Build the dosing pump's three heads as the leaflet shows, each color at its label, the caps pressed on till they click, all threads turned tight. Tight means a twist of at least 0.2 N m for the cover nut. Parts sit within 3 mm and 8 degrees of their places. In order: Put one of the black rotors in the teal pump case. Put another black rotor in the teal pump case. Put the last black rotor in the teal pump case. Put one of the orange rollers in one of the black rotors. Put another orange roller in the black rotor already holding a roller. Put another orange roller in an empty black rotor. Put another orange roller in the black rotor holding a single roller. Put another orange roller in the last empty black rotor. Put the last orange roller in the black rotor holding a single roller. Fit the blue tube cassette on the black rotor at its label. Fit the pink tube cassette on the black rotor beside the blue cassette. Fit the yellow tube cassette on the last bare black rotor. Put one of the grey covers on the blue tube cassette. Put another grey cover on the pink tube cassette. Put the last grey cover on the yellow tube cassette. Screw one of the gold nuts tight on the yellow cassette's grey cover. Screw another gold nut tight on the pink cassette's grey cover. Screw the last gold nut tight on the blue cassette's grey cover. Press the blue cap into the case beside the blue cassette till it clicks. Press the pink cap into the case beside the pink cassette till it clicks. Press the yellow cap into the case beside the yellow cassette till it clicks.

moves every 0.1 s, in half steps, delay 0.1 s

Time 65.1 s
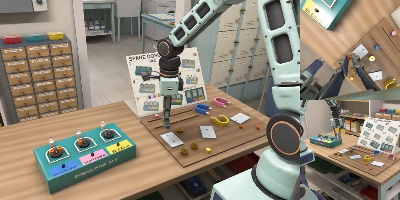C527 R513622450501600500492500600014e564497404

R365484469499466502500
R365484469500468500500
R367484470501470503500
R365484469501470503500
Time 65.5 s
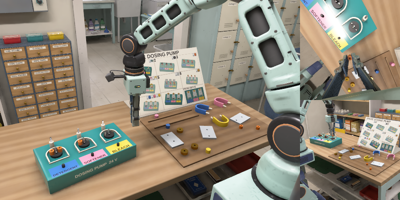C527 R483619443501600500468500595014e550504407

R365486469499470502500
R369494470499474502500
R381514472501476503500
R402532477501478503500
